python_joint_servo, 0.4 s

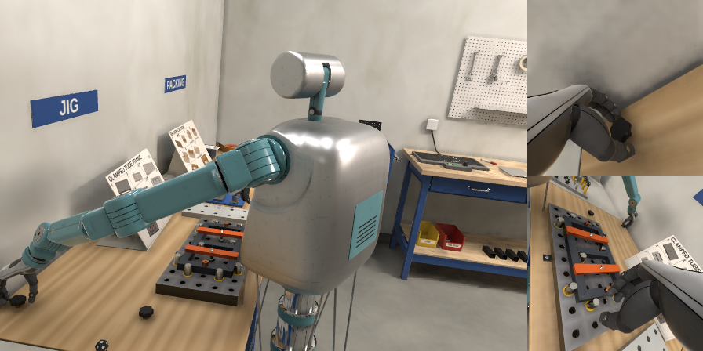R joints 56 68 -70 117 89 -50 -29, 381 -220 168, 0 0 -100, 34 94 0, 27, tips 15 26 124, 24 68 125, 6 68 125. L joints 57 47 -77 39 49 -37 61, 548 570 24, 0 0 -100, -71 -71 0, 50, tips 15 -14 125, 24 -79 126, 6 -79 126. Torso joints 429. Base. Camera -491 939 733, 56 -77 -30, -79 -60 10
right.servo_j([0.979, 1.183, -1.220, 2.041, 1.555, -0.869, -0.515])
right.gripper.move(0.027)
right.move_thumb(0.015, 0.026, 0.124)
right.move_index(0.024, 0.068, 0.125)
right.move_middle(0.006, 0.068, 0.125)
left.servo_j([0.991, 0.814, -1.351, 0.686, 0.858, -0.640, 1.063])
left.gripper.move(0.050)
left.move_thumb(0.015, -0.014, 0.125)
left.move_index(0.024, -0.079, 0.126)
left.move_middle(0.006, -0.079, 0.126)
torso.move(0.429)
base.move(0.000, 0.000, 0.000)

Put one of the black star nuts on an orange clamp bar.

right.move_thumb(0.015, 0.025, 0.124)
left.servo_j([0.992, 0.814, -1.352, 0.687, 0.857, -0.641, 1.064])
left.gripper.move(0.037)
left.move_thumb(0.015, -0.021, 0.125)
left.move_index(0.024, -0.072, 0.126)
left.move_middle(0.006, -0.072, 0.126)
